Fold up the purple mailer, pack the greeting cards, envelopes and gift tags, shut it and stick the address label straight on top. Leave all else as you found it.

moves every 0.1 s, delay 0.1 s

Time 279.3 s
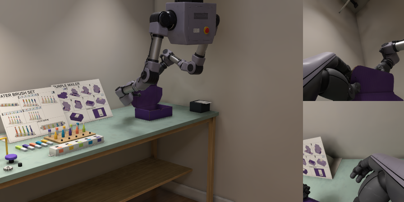C511 R499606999467560427425530559057t515511624i524583625m505583625r486583622l464583610e577581963 L477617971546524586522590463000t522449620i522436628m505447625r489450621l471450610e496582869

R509520487t500501500r500497500l500498499 L499510501507501509500
R506520490t500506500i500497500m500497500r500495500l501495499 L501508500
R505522491t499512499i499493500m500495499
R502519494t499518497i499489499m500493499r500498500 L500503500499500501500
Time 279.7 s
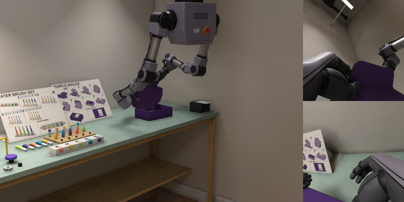C511 R502615999466560428425529559049t517516624i523580625m505581625r486579622l465580609e581582957 L476619971544520588510596473000t522448619i522435628m505447624r489450621l471450610e492582876

R502512497t497495500i500499500m500499500
Rt496486502
Rt497481503
Rt498488501i500502500 L501503500
